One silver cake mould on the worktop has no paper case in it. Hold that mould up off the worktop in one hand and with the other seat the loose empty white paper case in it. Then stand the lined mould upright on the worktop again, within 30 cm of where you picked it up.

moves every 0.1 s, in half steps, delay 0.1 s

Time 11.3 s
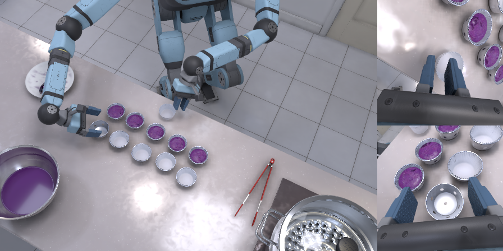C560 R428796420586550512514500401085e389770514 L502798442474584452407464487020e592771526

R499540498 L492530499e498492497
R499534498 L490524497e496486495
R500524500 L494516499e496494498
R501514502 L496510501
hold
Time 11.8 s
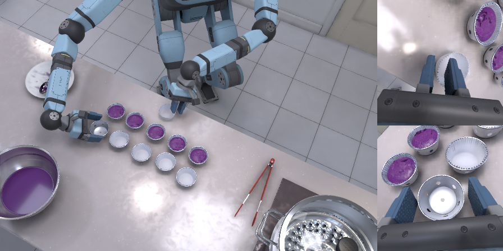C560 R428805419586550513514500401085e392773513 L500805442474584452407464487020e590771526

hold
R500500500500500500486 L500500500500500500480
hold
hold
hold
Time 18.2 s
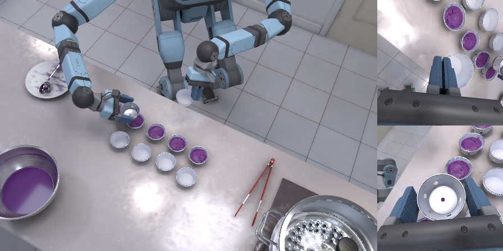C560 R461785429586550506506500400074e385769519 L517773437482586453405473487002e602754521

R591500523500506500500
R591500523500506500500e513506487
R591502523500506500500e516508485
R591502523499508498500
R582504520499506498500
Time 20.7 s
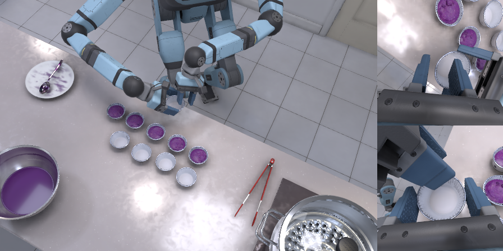C560 R501785439587550498497500400074e393775513 L508782437485586452404476487034e592755521

L500502500
L496510501506506508500
L490520500513512513500
L488528501515514516500
L487530503515512516500
L490532503515512516500
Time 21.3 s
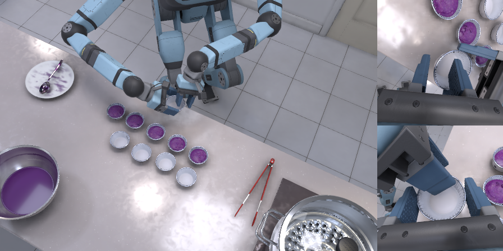C560 R501785439587550498497500400074e393775513 L506785437474588460405468492034e592759522

L490532503515512516500
L491522502509508511500
L496514501502504503500
hold
hold
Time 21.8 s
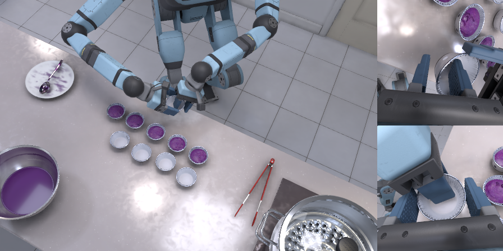C560 R501785439587550498497500400074e393775513 L504792438462588471409459496034e590763523

hold
L504484499
L510468500
L514456499
L518452501
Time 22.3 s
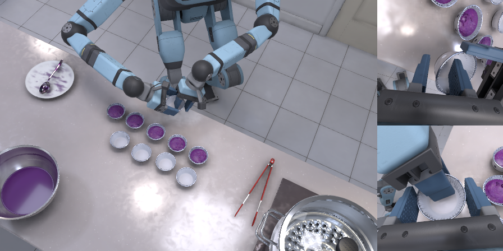C560 R501785439587550498497500400074e393775513 L505789438462588471409459496034e591762523

L535458506
R497500500 L554468514
R478500494 L568472529e575516505
R453500488500498500500 L573472542500500500540e583522509
R428498482500494500500 L573474552502500499540
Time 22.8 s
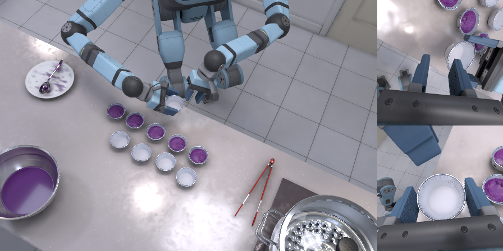C560 R499786438586550498497500400074e393775514 L516778441462588471409459496034e604761522

R413498476500492500500 L568476556503500500540
R409500474500492500500 L555484548501500502540
R408502475500494500500 L539490538500500500535
R408502475500494500500 L519496521
R408504475500494500500
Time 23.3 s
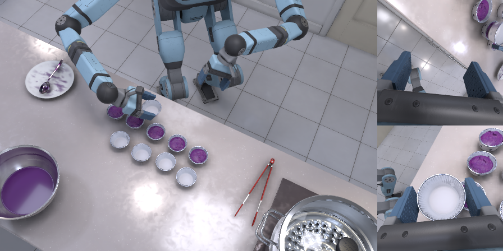C560 R473785431587550503504500400074e386770518 L533772455462588470409459496094e625765527

R408506475501492502500
R408506475501492502500
R410508476500494500500
R410510476500494500500
R410514476500492500500 L500500500
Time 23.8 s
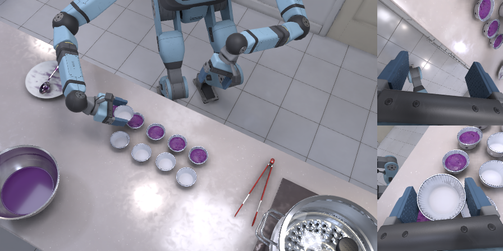C560 R450787425586550508510500400074e385769518 L533773455462588471409459495094e625765527

R413522476
R428532479501496502500
R448540485
R473548491
R493552498498500501500
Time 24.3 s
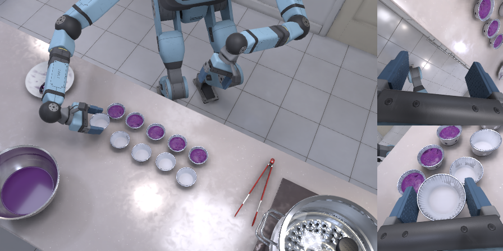C560 R428795419586550513514500401074e390770514 L533773455462588471409459495094e625765527

R503546500
R500536500
R500524500
R500516500
R500508500
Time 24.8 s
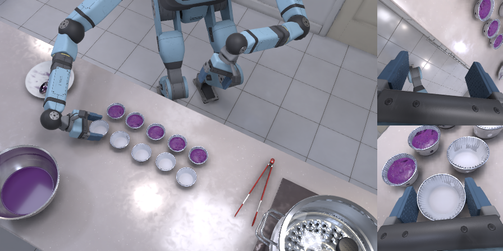C560 R428804419586550512514500401074e391773513 L533773455462588471409459495094e625765527

hold
hold
R502500499500500500511
hold
hold
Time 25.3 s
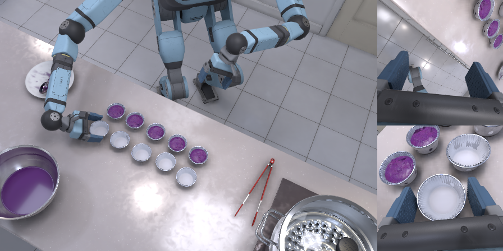C560 R428806419586550512514500401085e392773513 L533773455462588471409459495094e625765527

hold
R500498500
R500486500
R500472500
R500456500
R497444500500500500509
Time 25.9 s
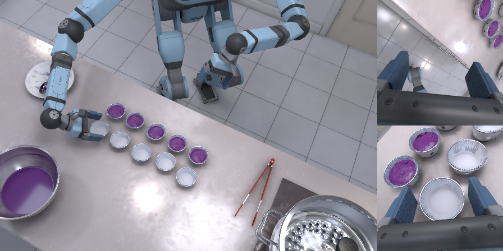C560 R428801419586550512514500401085e391772513 L533773455462588471409459495094e625765527

R486438498
R470438498
R452442494
R441450492
R448462492
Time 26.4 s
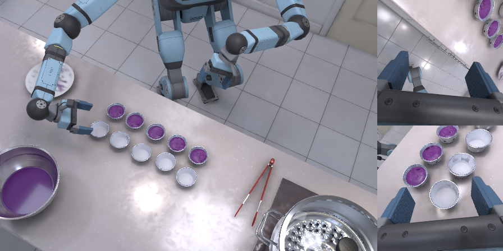C560 R420785418586550512514500401094e389766513 L533772455462588471409459495094e625765527

R462476494
R480490497
hold
hold
hold
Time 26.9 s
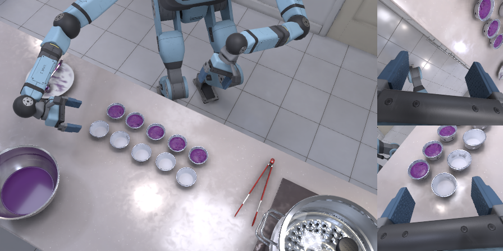C560 R413781417586550512515500401094e389762510 L533773455462588471409459495094e625765527

hold
hold
hold
hold
hold
